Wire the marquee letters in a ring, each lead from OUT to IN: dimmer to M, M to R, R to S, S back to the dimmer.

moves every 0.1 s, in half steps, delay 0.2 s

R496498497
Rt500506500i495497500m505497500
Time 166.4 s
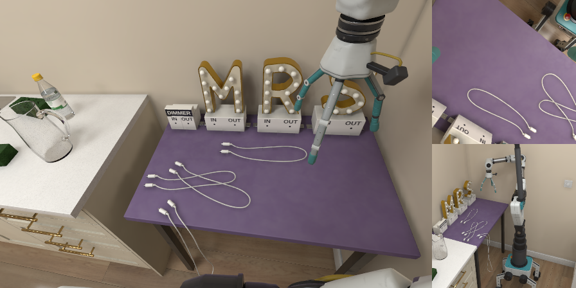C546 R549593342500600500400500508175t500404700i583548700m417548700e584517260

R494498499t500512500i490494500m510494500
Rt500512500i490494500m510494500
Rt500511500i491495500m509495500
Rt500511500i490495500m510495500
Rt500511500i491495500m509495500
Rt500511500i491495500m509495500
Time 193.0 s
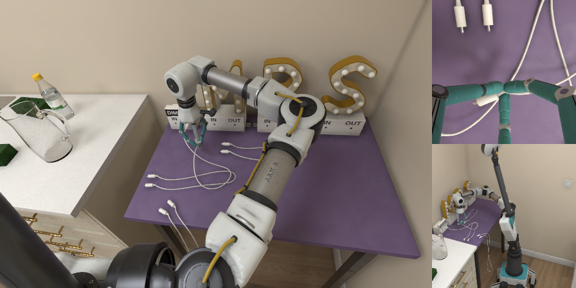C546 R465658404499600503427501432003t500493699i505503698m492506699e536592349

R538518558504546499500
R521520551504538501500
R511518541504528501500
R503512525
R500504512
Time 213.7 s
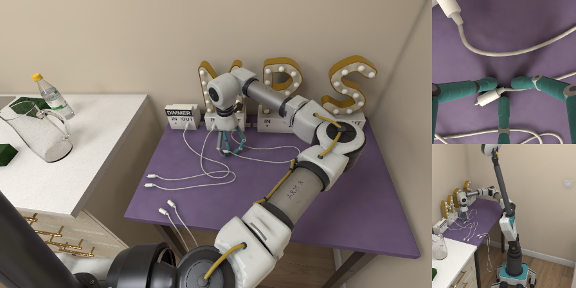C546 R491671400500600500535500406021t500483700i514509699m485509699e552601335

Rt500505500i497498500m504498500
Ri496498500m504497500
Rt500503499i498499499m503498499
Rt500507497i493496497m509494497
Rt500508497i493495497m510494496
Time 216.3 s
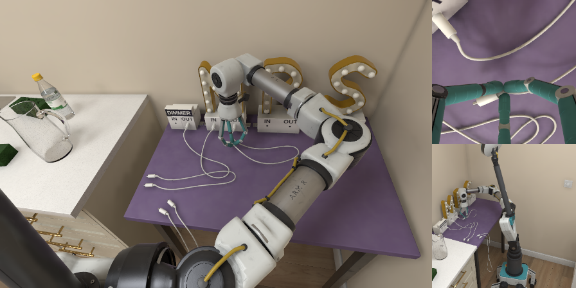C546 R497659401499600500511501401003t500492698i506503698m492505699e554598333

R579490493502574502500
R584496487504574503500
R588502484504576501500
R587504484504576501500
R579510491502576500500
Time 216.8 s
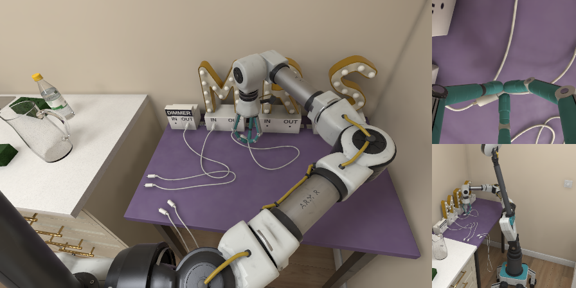C546 R514658401498600503457502410003t500492698i506503698m492505699e562598323

R566514504502574500500
R547516521502572500500
R529518532504568499500
R513516537504556499500
R506512534502542498500e488498520
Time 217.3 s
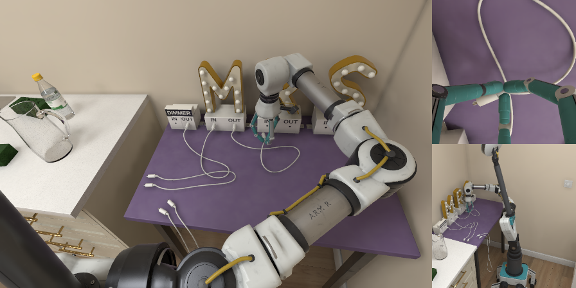C546 R527661403499600506417503445003t500492698i506503698m492505699e565600318

R502506523502524498500
hold
hold
hold
hold
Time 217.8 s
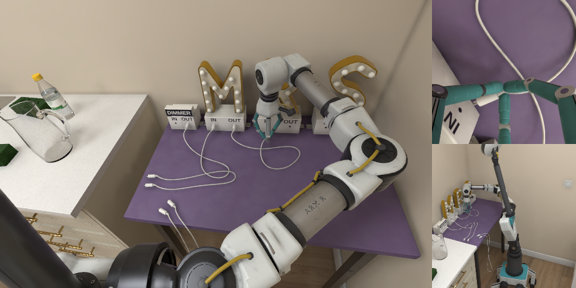C546 R529663407501600507408504462003t500492698i506503698m492505699e563599320

R498498502500500502500
R497498506498498502500
R499498508
R500496510
R503496527
R508496546
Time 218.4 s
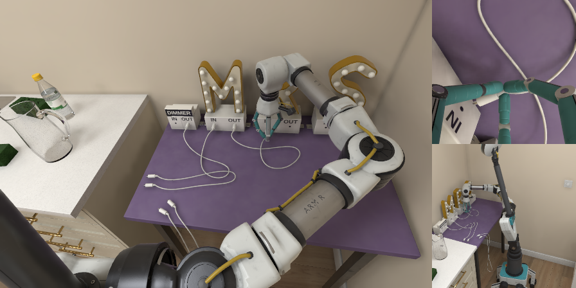C546 R529664409500600506408503461003t500492698i506503698m492505699e562599322

R506498544
hold
Rt500506498i493496497m509492496
Rt500507498i490494496m511490495
Rt500508497i488493495m513489494
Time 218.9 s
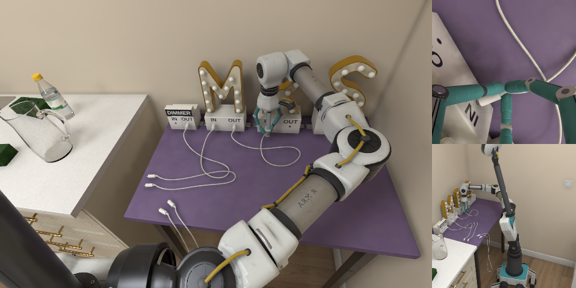C546 R530663415500600505408502461003t500494698i506504698m493508699e559599327

Rt500510497i486491494m515487493
R498494502t500519492i475485487m526481486
R498494500t500529485i462477476m539473475
R500494502t500531484i461476475m541472473
R502496509
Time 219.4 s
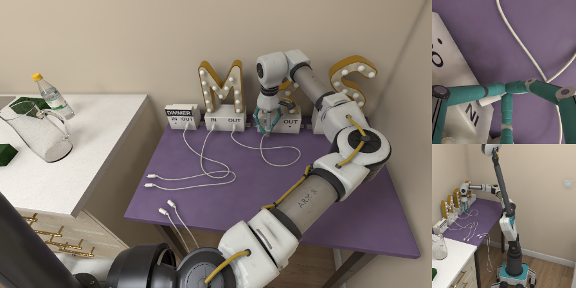C546 R530663415501600505408503461001t500496697i505504698m494508699e559599326

R503496515
R503496519
R502496521
hold
R499496508
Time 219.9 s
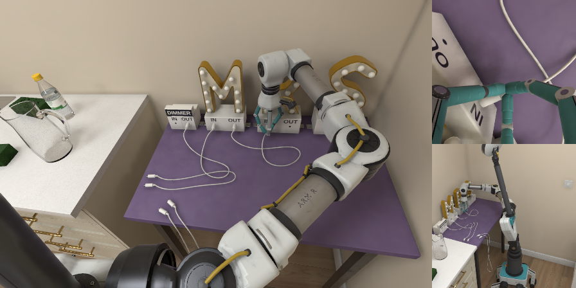C546 R531663416500600505408502461001t500497697i505504698m494509699e558599328

R494498499
R493496495
R491496492
R493496493
R493496493500500500500
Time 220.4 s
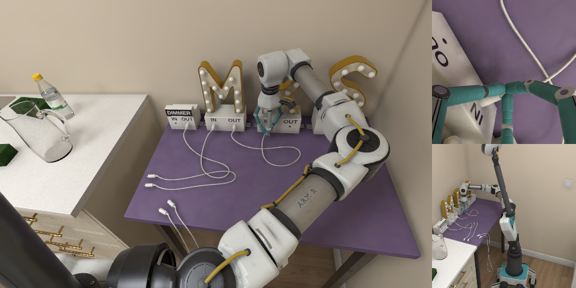C546 R530663416501600506408503461000t500496697i504503698m494508699e559599327

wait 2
Rt500530485m540473474
Rt500522490i472483484m530478483
Rt500504498i492495496m510490495
Rt500492501i507504501m495499500
Rt500491502i509506502m494500501
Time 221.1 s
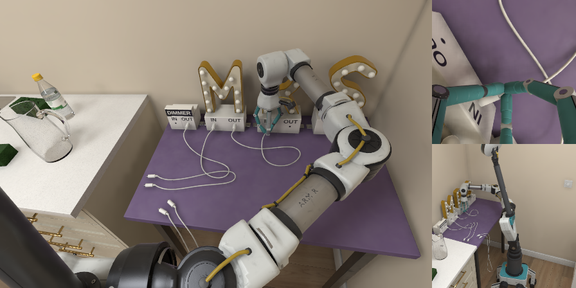C546 R530663415501600506408503461000t500494698i504502698m493507699e559599327

Rt500492502i510507502m494501500
Rt500495501m495502500
R498490491t500497500m497502500
R495480483
R491468464500496500500
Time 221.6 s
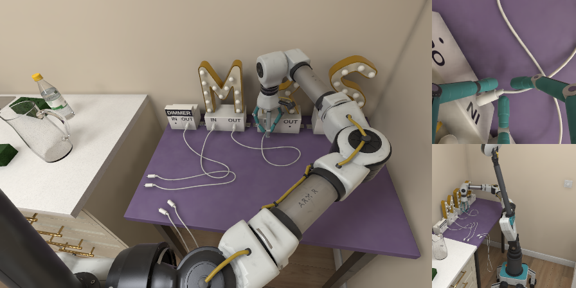C546 R530663415501600506408503461021t500483700i515508699m485508699e559599326

R480462445500492500500
R453464436500480500500
R423472434498468500500
R395484443498458500500e498492502
R379492451496450499500e489492516
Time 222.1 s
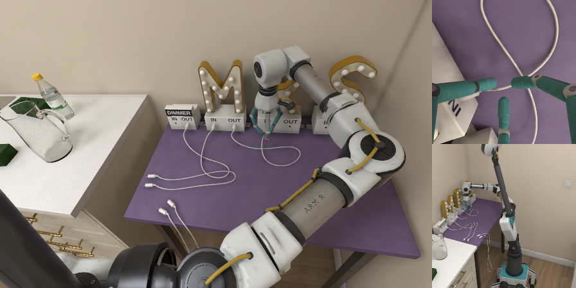C546 R524657405500600506412503453022t500483699i515508699m485508699e562598321

R372496455498448502500e480492529
R370500457496446501500
R369500459498448502500
R371500459498446500500
R371500459498448500500
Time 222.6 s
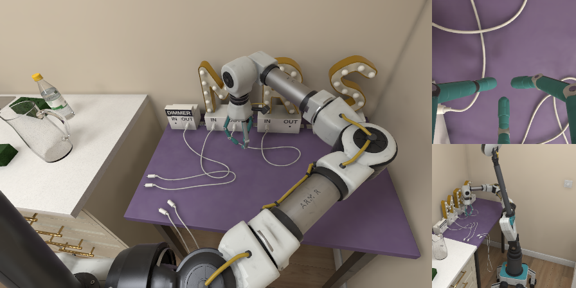C546 R498656395499600504436502424022t500483699i515508699m485508699e558596327

R371500459498446500500
R369500459498446500500e444488559
R369498459498446500500
R369498459498448500500
R369498459498448500500
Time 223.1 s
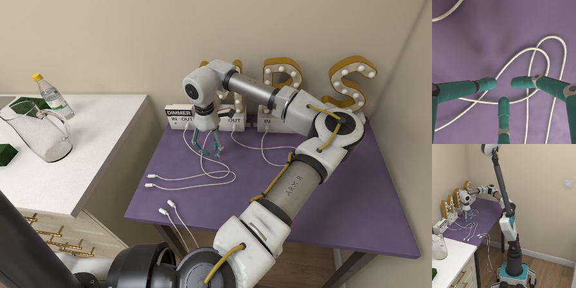C546 R470657387498600502470502405022t500483699i515508699m485508699e547594340

R369500459498448500500
R369500459498446500500
R369500459500446500500
R371500459500448500500
R381500463500448498500e406496547
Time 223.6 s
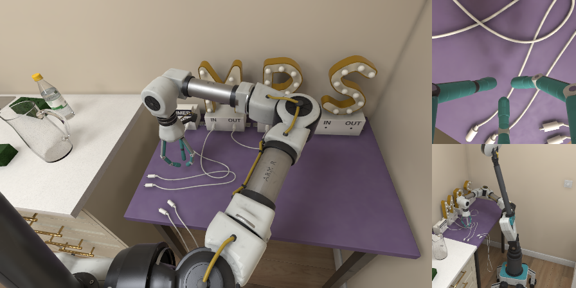C546 R443657378499600500509500400022t500483699i515508699m485508699e529592353

R392500467500448498500e411492538
R411500473500454498500
R431498479500462500500
R458498484500476500500
R479498492
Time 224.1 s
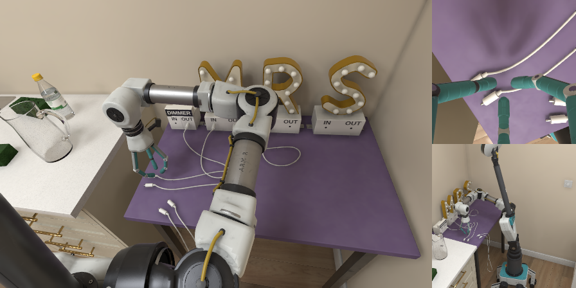C546 R422657372501600500543500410022t500483699i515508699m485508699e509590361

hold
hold
hold
R500514510
R500530520
R500544531500502500500
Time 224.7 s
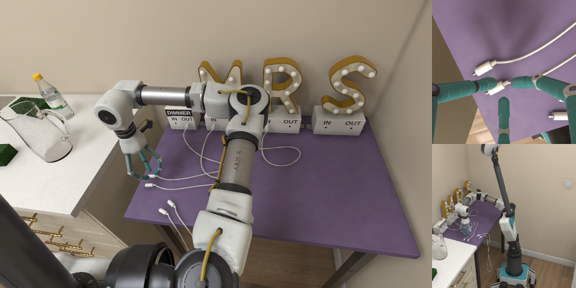C546 R419658371500600500547500412022t500483699i515508699m485508699e507591362

R498548532
R497546524500502500500
R499542516
R499538508
R500530502
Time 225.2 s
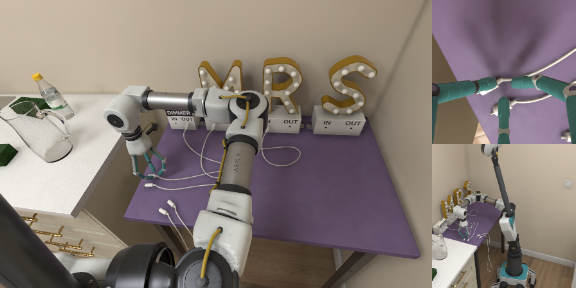C546 R420668377500600500546499411022t500483699i515508699m485508699e507596363

R498518500
hold
hold
Rt500502500i498499500m502499500
Rt500504500i496498500m504498500
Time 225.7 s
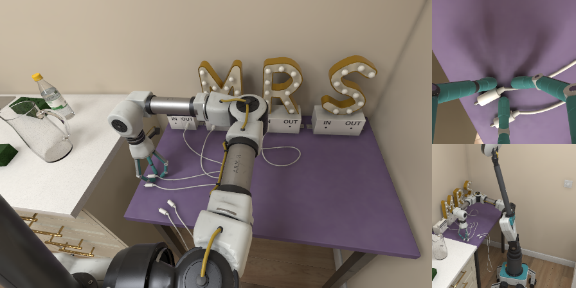C546 R420671378500600500546500411022t500483699i515509699m485508699e507598363

Rt500505500
Rt500505500i496498500m504498500
Rt500505500i496498500m504498500
Rt500501500i499499500m501499500
Rt500506498i494496498m507495498
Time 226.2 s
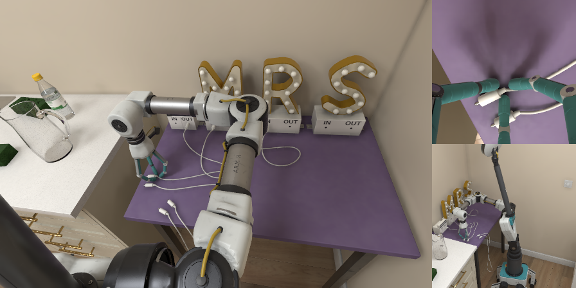C546 R419671378500600500546500411014t500487700i511506699m488508700e507598363

Rt500508497i491495496m510494496
Ri492496497
hold
Rm507496498
R500494498
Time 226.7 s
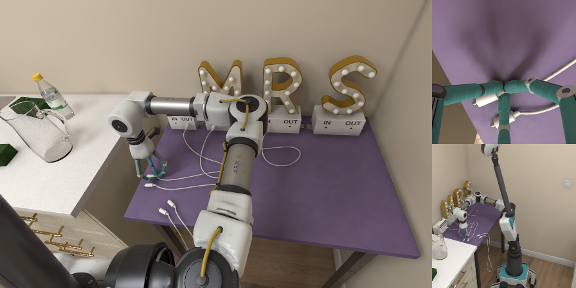C546 R419672378500600500546500411004t500492698i506504698m492505698e507599363

R500486498
R498472498
R498460498t500502500i498499500m504497499
R496450499t500501500i499499500m503498499
R498448500t500502500
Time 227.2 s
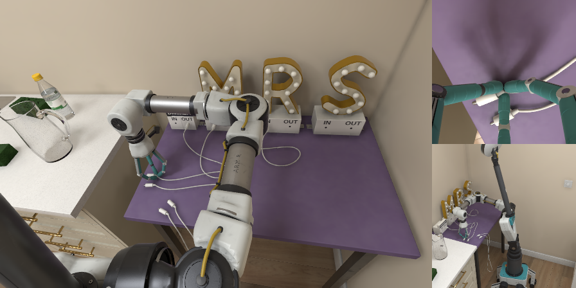C546 R420668378500600500546500411005t500491698i506504698m491505699e507597363

R498460498i498499499
Rm504497498
hold
hold
hold
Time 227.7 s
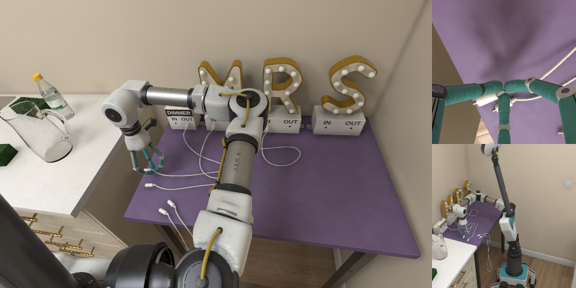C546 R420662378500600500546500411005t500491699i507503698m491505699e507594363

R520492502500510500500t500505498i494497498m507496498
R544486506500518502500t500506498m508495497
R574480508500530502500i493497498m509495497
R595478506500536502500
R613480497500540500500e605494451
R625484485500542500500t500506498e615496438
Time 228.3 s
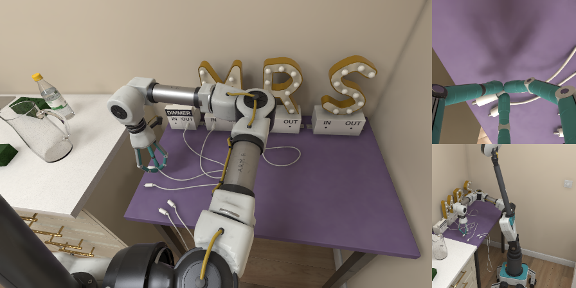C546 R428659379499600500536500407003t500492699i505503698m492505699e517593359

R633488474500544500500
R634492468500544500500
R635494465500544500500
R633496462500542500500
R633498462500542500500
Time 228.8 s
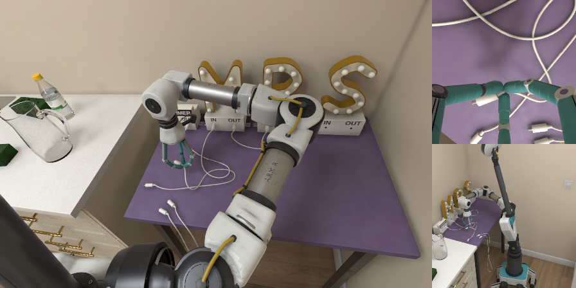C546 R455657376498600501505501400003t500492698i505503698m492505699e542593344

R633498464500542500500e601518385
R636500471500542500500e590516381
R637498477500544500500
R636498491502544500500
R636500503502544498500
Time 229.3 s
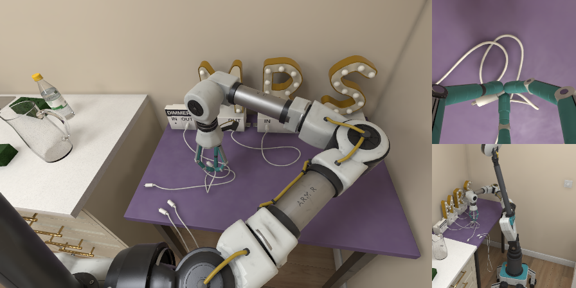C546 R484657369497600502474501403003t500492698i505503698m492505699e563597320

R633502519502542498500
R631502531500542498500
R628502545500542500500
R624504554502544500500
R620504564502544498500
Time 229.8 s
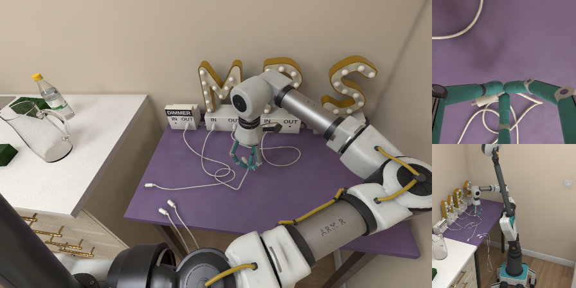C546 R513658372498600504445502416003t500492698i505503698m492505699e572602302

R615506571502542498500e500500502
R610506576502542498500t500506498i493496497m510494496e495496515
R603508579502542498500t500508497i491494496m512492495e491496527
R589512578503544496500t500510496i489493495m514491494e487498534
R567514574503542496500t500511496i487492494m516490493
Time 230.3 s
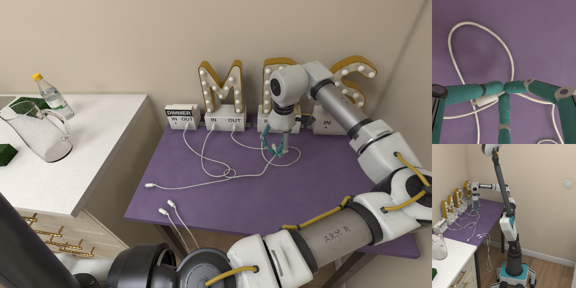C546 R538659387498600505422501437003t500492698i505503698m492505699e572602302

R542518567503536496500t500513495i486491493m518489492
R522518555502526498500t500511496i488493494m516491493
R510512534t500509497i490494495m514492494
R503506517502506498500
R499500504
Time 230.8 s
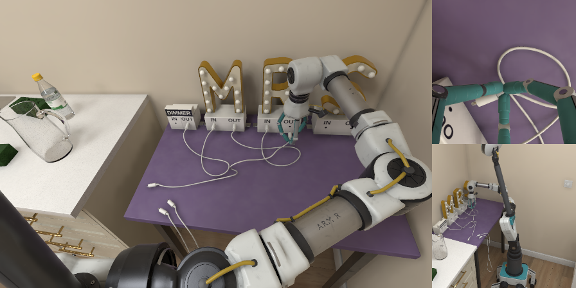C546 R550663402500600505408502460002t500493698i504503698m492505699e568602311

hold
hold
R496496497502500500500
hold
hold
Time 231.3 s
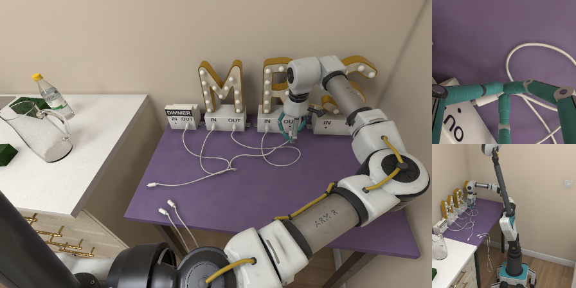C546 R550664403501600506408503461002t500493698i504503698m492505699e568602311

hold
hold
R500496500498496500500
R499494504496492501500
R499496506
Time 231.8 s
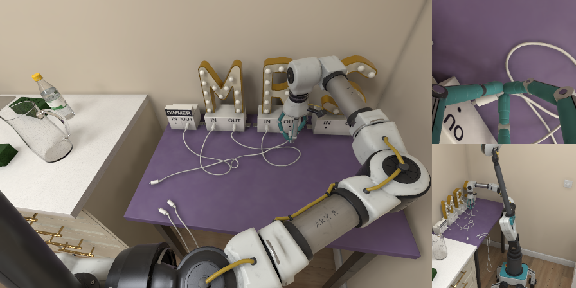C546 R550664403501600507408503461002t500493698i504503698m492505699e568602311

R500496510496496499500
R505496527
R508496546
R506498542
R501498525
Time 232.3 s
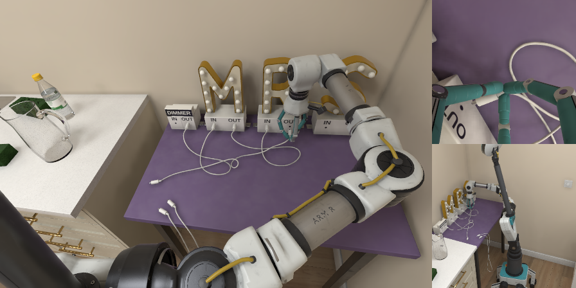C546 R551664406500600504409502458002t500493698i504503698m492505699e565601317

Rt500510497i489493495m515490494
R499494504t500511496i486491494m517488493
Rt500512495i484489492m519487491
Rt500513495i483488492m520486491
R498494502t500522490i472482484m531479483
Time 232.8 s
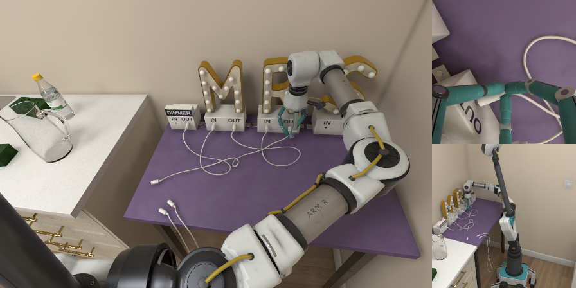C546 R552664410500600503409502458002t500495698i505505698m492507699e564601319

R498492500t500530484i462476475m541474474
R497492504t500530484m542473473
R500492508i462476475
R501494514502500500500
R502494521
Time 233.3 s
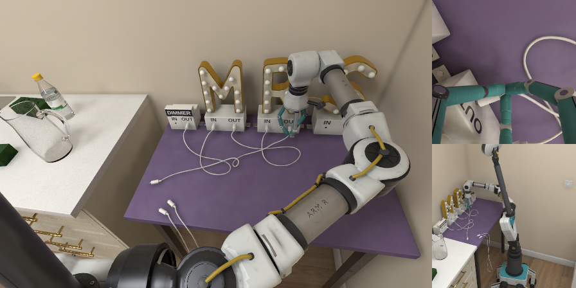C546 R552663410500600504409502458000t500497697i503504697m493507699e564601319

R500496520
R499496514
R497496507
R494496501
R493496495
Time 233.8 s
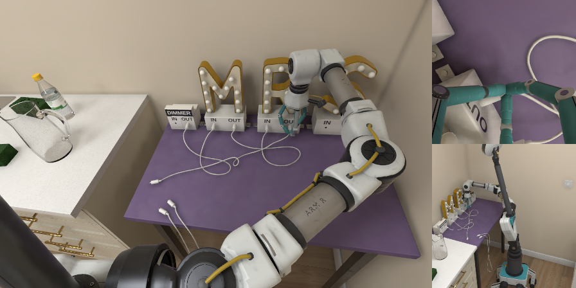C546 R553663412500600503409501458000t500497696i504505697m493508699e563601321

R493496493
R493494493
hold
hold
hold
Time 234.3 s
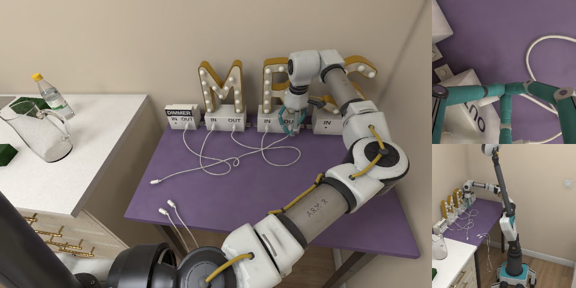C546 R552663411500600504409502458000t500496697i503503697m493506699e564601319

Rt500527488i467480479m538476477
Rt500513495i483489491m522485489
Rt500496501i502500500m502497498
Rt500490502i510505502m495501500
Rt500491502i511506502m495502500
Rt500493502i510507503m495502501
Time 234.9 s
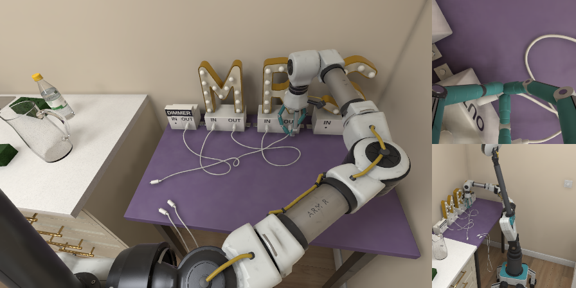C546 R552663411500600504409502458005t500490698i506502697m491506699e564601319

R497494493t500496501i505503501m496502501
R496486489i502501500
R493474474500498500500m499501500
R487464453500494500500
R465462438500486500500
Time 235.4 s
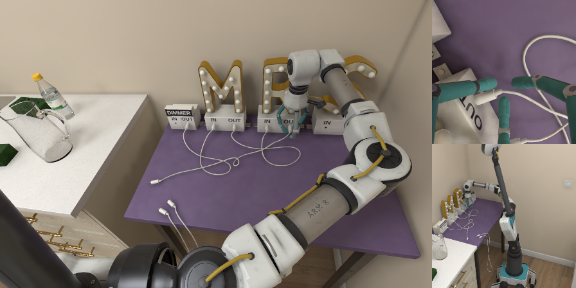C546 R551661409500600504409502458022t500482700i515509700m485509700e565601318

R431468432500474500500e517492465
R400480438498462500500
R379490449498454500500
R368496455498448502500
R365498460498448502500
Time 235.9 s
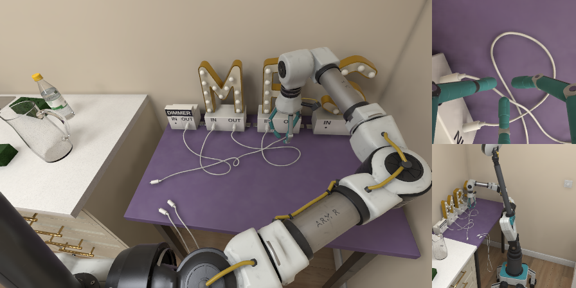C546 R537656397500600504419503441022t500482700i515509700m485509700e568599311

R365498460498446502500
R365500460498448500500e481494537
R365500462498446500500e475490544
R363498462498448500500
R365498462498446500500
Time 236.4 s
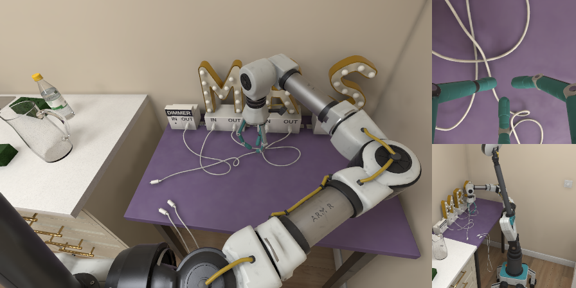C546 R509656389499600503448502415023t500482700i515509700m485509700e564598318

R365498460498448502500
R365500460498446502500
R365500460498448500500e447488567
R363500462500446500500
R363498462500448500500
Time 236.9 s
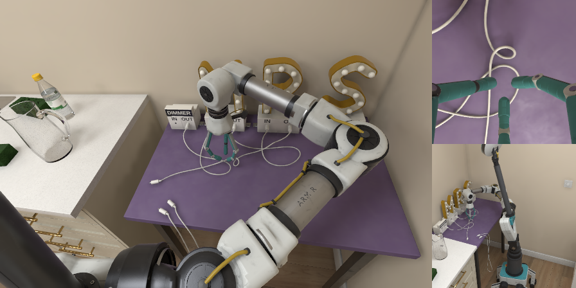C546 R481657381498600501485501401023t500482700i515509700m485509700e555596331

R363500462500448500500
R365500462498448500500
R363500462498446500500
R363498462500446500500e401490569
R369498463500448500500e399490562
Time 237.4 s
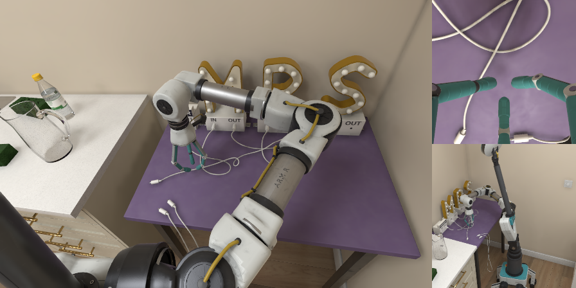C546 R452657373499600500523500403023t500482700i515509700m485509700e537594348

R378498465500448500500e402492553
R396500470500452500500e413498542
R415500476500458500500
R442500483500470500500
R467498490500482500500
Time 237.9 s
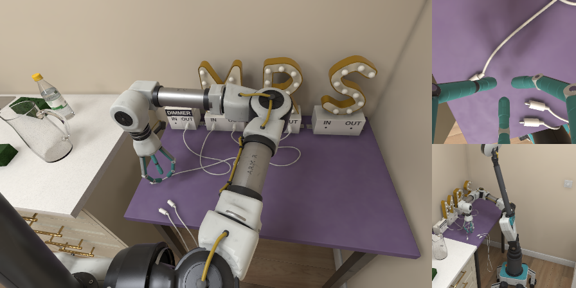C546 R428657366500600500557500418023t500482700i515509700m485509700e516591359

hold
hold
hold
R498514510500504500500
R498530520500506500500
R499544528500510500500
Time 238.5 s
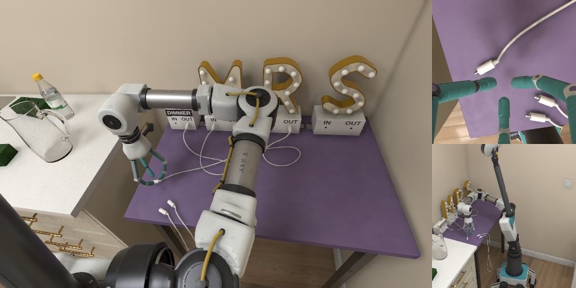C546 R424657365500600500563500422023t500482700i515509700m485509700e512592361

R500548531500512500500
R499546524502512500500
R499542518
R499538508502504500500
R498530502t500502500i498499500m502499500
